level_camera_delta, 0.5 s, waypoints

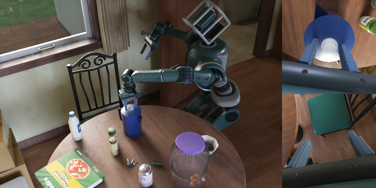R -32 1072 1873, -51 84 -19, -36 0 93, 80. L -113 1131 1395, 0 100 -1, -94 -1 -34, 46. Base. Camera 1317, -3 60 80, 100 5 0

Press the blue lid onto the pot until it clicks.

R499500499500500500500 L500495499500500499499 B500500500
